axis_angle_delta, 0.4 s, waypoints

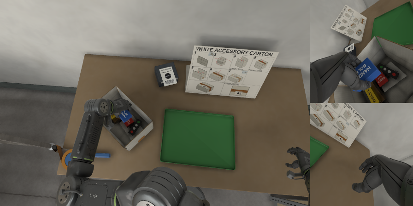R 523 -138 229, 4 1 -100, 94 34 4, 41, tips 13 12 105, 18 67 105, 3 66 105, -10 66 103, -23 68 92. L 185 536 205, -12 2 -99, -97 20 12, 42, tips 13 -10 105, 17 -65 105, 3 -65 106, -11 -64 102, -23 -67 92. Base. Camera 109 259 1066, 23 22 -95, 68 -73 0

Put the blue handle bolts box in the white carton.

right position: 0.0 0.0 0.0; rotation: 0.86 0.52 -0.02 0.1; gripper: 4.2; thumb: 0.0 0.0 0.0; index: 0.0 0.0 0.0; middle: 0.0 0.0 -0.1; ring: 0.0 0.0 0.0; little: 0.0 0.0 0.0
left position: -0.1 0.0 -9.7; rotation: 0.31 0.95 0.00 3.3; gripper: 2.7; thumb: 0.1 -3.1 -0.8; index: 0.0 1.6 -0.3; middle: 0.0 1.1 -0.3; ring: 0.0 0.3 -0.1; little: 0.1 0.0 0.0
base: 0.0 0.0 0.0
